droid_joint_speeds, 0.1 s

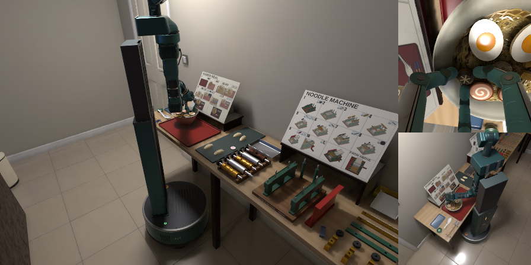R joints -86 -2 112 -45 -98 -104, 190 301 93, 8 9 -99, -100 1 -8, 33, tips 0 -24 152, 22 13 152, -21 12 152. Torso joints 788. Base. Camera 97 -1342 836, 8 86 -50, 99 -12 -5

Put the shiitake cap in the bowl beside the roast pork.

[0.02, 0.05, 0.20, -0.03, -0.19, -0.16, 0.77, 0.000, 0.000, 0.000, 0.000, 0.000, 0.000, 0.000, 0.000, 0.000, 0.001, 0.000, 0.000, 0.00]
